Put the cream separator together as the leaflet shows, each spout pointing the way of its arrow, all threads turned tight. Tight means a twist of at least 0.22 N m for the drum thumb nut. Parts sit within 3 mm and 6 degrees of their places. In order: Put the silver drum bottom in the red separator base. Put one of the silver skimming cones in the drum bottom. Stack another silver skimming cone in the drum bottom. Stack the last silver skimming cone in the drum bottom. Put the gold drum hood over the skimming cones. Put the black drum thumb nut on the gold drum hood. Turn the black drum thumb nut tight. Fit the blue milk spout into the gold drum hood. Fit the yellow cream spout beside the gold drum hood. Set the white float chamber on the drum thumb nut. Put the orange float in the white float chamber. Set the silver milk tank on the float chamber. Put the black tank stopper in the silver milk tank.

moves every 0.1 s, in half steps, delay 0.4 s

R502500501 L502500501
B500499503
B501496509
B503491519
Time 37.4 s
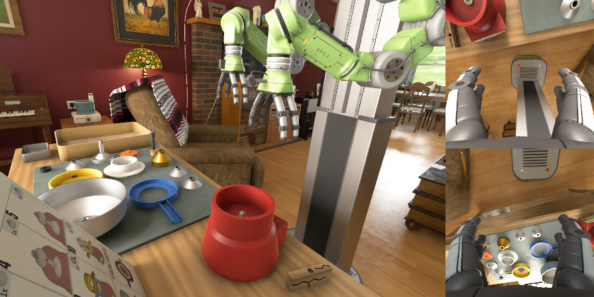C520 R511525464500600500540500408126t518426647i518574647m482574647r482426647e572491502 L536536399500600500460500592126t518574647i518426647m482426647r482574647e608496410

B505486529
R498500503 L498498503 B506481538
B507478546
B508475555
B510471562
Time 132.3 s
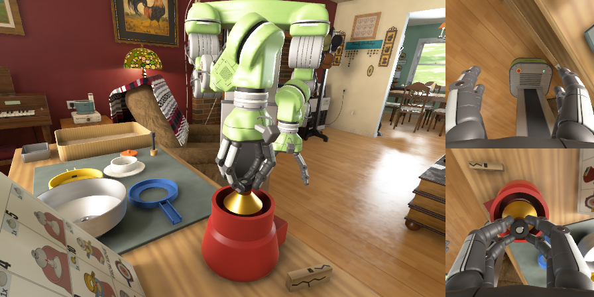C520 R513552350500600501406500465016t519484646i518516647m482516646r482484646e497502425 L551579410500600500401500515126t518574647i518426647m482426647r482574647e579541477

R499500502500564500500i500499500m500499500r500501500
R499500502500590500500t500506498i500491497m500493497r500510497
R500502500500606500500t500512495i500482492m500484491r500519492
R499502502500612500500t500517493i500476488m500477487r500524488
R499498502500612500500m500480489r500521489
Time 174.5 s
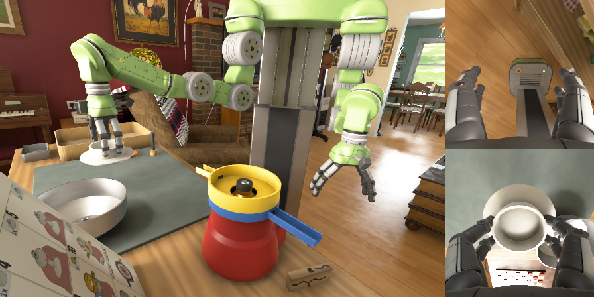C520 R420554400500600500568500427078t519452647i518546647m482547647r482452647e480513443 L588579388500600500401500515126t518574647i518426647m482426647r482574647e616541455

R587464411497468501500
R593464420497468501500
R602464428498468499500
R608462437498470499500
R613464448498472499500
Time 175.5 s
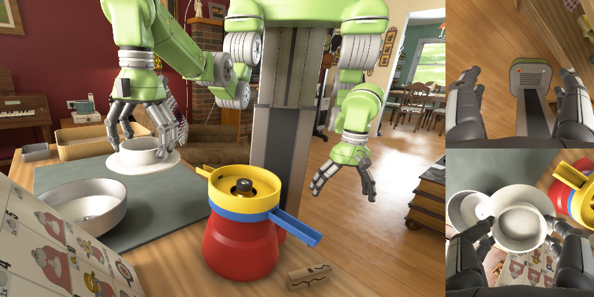C520 R468536355499600500597501475078t519452647i518546647m482547647r482452647e498499422 L588579388500600500401500515126t518574647i518426647m482426647r482574647e617541455

R620486492500486500500
R609506497501490498500
R581530500
R549542501
R522540503
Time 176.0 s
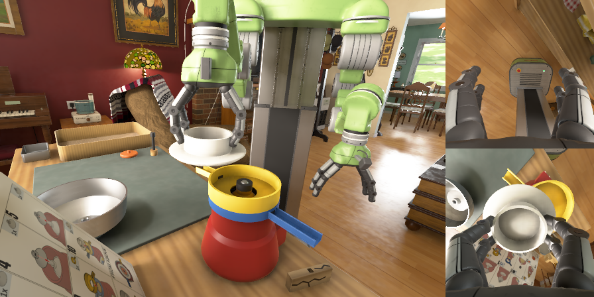C520 R504529350499600500600501493078t519452647i518546647m482547647r482452647e512494421 L588579388500600500401500515126t518574647i518426647m482426647r482574647e617541455

R505528503
R498514503
hold
R501498503
hold
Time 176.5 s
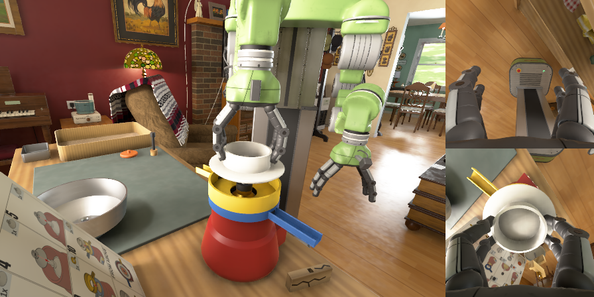C520 R514537350500600500600500495078t519452647i518546647m482547647r482452647e517502422 L588579388500600500401500515126t518574647i518426647m482426647r482574647e617541455

R502500501
R501514503
R501528506t500511500i500482499m500482499r500521499
R499530504t500504500i500494500m500494500r500507500
R501522503t500499500i500501500m500501500r500499500
R501510503t500499500i500501500m500501500r500499500
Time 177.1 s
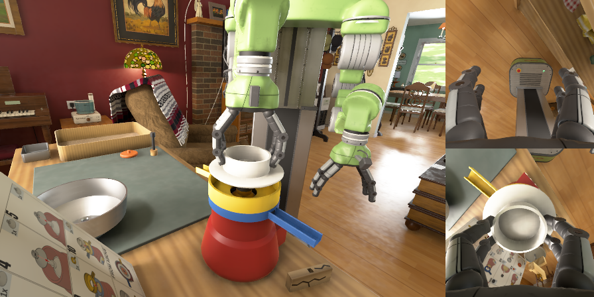C520 R514539350500600500600500495078t519452647i518546647m482547647r482452647e517504422 L588579388500600500401500515126t518574647i518426647m482426647r482574647e617541455

Rt500498500i500501500m500501500r500498500
Rt500498500i500502500m500502500r500498500
Rt500495500i500506500m500506500r500495500
Rt500494500i500508500m500507500r500494500
Ri500506500
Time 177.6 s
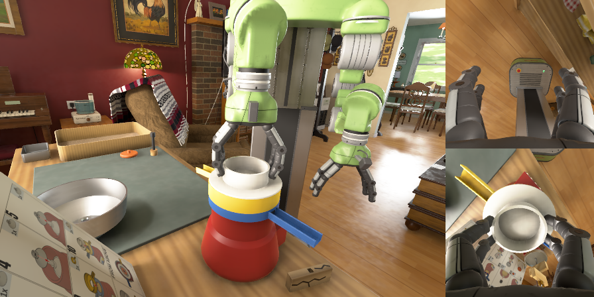C520 R514544350500600500600500495083t519450647i518549647m482549647r482450647e517508423 L588579388500600500401500515126t518574647i518426647m482426647r482574647e617541455

Rr500498500
hold
hold
R499498502
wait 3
R501472503
R501444503t500505500i500498500m500498500r500503500
